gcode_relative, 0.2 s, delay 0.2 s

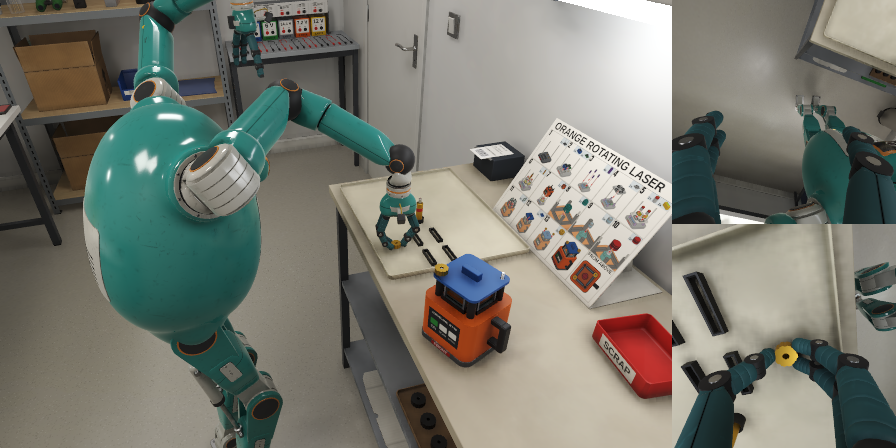R 458 -187 22, 1 0 -100, -89 46 -1, 17, tips 0 -17 145, 12 17 145, -12 17 146. L 300 300 391, 0 0 -100, 0 -100 0, 126, tips 0 75 145, 12 -74 147, -12 -74 147. Base. Camera -184 -1015 772, 41 73 -55, 86 -51 -3

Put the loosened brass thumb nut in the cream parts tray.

T1 G91 G1 X0.0 Y0.0 Z0.0 A0.0 B0.0 C0.0 S26.7
T1 M100 (thumb) 0.0 -5.1 0.3
T1 M100 (index) 0.0 4.2 0.4
T1 M100 (middle) 0.0 4.2 0.2
